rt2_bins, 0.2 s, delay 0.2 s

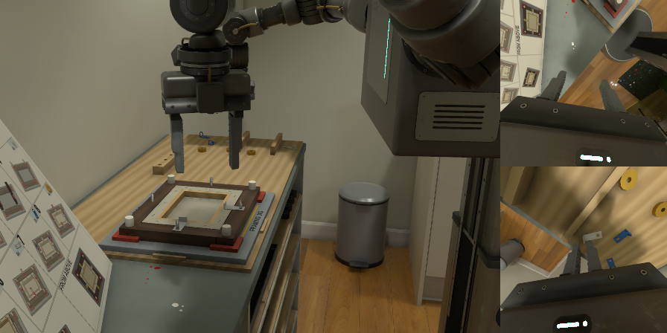R 428 -652 56, 0 0 -100, 70 71 0, 13. L 396 250 236, 0 0 -100, -96 -28 0, 64. Base. Camera 300 968 472, 5 -95 -32, -100 -5 1

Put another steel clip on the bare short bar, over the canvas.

0 128 128 117 128 128 128 225 128 128 128 128 128 128 107 128 128 128
